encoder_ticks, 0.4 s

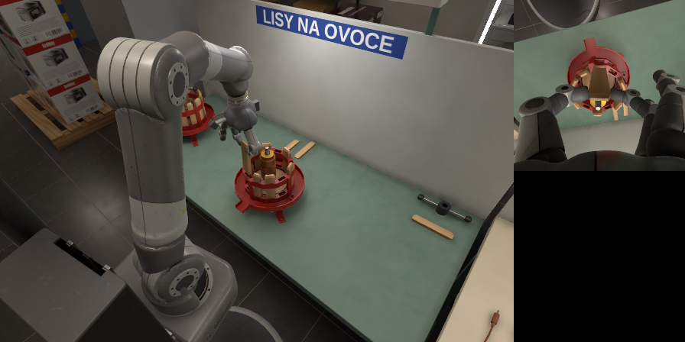R joints 18 9 33 112 -26 71 -65, 504 96 293, 0 -1 -100, 46 89 0, 32, tips 0 -29 158, 30 99 174, 0 26 160, -30 99 174. Torso joints 725. Base. Camera -101 -361 926, 59 41 -70, 51 -86 -7
2255,2151,2427,3319,1754,2860,1312,32,0,-29,158,30,99,174,0,26,160,-30,99,174,725,0,0,2048

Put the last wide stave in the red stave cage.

2258,2155,2425,3328,1762,2840,1314,17,0,-25,157,30,99,174,0,20,157,-30,98,174,725,0,0,2048
